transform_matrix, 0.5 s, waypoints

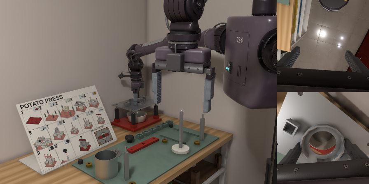R 395 -694 135, 0 0 -100, -15 -99 0, 101. L 378 277 423, 0 0 -100, -78 62 0, 110. Base. Camera 530 888 615, -9 -96 -26, -100 10 -1
right matrix: 0.988 -0.153 0.002 0.395 -0.153 -0.988 -0.002 -0.694 0.002 0.002 -1.000 0.135; gripper: 0.101
left matrix: -0.623 -0.783 0.001 0.378 -0.783 0.623 0.001 0.277 -0.001 0.000 -1.000 0.423; gripper: 0.110
base: 0.000 0.000 0.000

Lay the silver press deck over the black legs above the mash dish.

right matrix: 0.988 -0.152 0.002 0.394 -0.152 -0.988 -0.003 -0.693 0.002 0.003 -1.000 0.125; gripper: 0.091
left matrix: -0.623 -0.783 0.001 0.377 -0.783 0.623 0.000 0.277 0.000 -0.001 -1.000 0.423
